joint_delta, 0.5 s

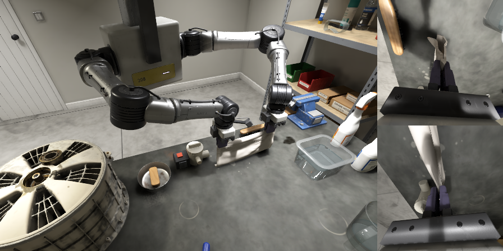R joints 90 0 -108 88 91 -72 12, 460 103 922, 0 0 -100, 97 -25 0, 4. L joints 96 56 -116 102 88 -68 122, 509 334 922, 0 0 -100, 97 -25 0, 5. Torso joints 347. Base. Camera 870 -283 1468, -68 39 -63, 53 85 -5

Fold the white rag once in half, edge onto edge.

R503500503506503496504496 L504505501507502494501495 B500500500
